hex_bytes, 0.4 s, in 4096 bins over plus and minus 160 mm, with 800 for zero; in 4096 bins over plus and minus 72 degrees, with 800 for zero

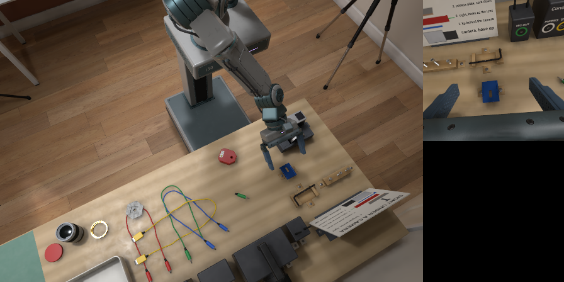R 233 878 327, 34 71 -62, -90 4 -44, 110. Base. Camera 1841, -2 91 41, 100 2 0

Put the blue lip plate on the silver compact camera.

6C477C9678018037D1000800800800
